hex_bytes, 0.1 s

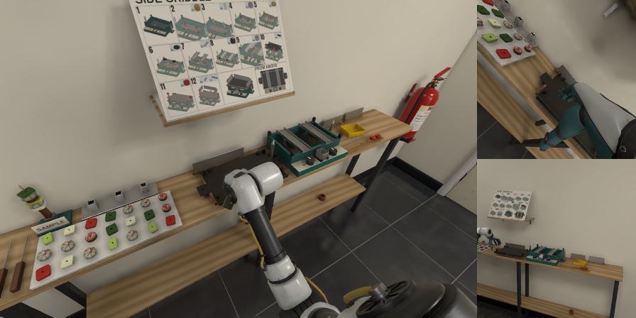R -6 562 460, 3 99 14, -64 -9 76, 96, tips 15 -10 124, 21 103 125, 4 104 125, -12 105 122, -28 102 103. Base. Head -28 40. Camera 662, 0 65 76, 100 -1 0

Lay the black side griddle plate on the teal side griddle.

7C082382B81281B8DD000800800800800800800800800800800800800800800800800800800800800
